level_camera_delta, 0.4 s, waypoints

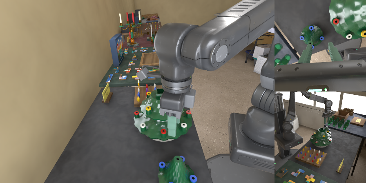R 76 304 324, 0 100 1, 41 -1 91, 43. Base. Camera 478, -5 50 86, 100 9 0

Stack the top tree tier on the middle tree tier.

R503552454499512501500 B500500500
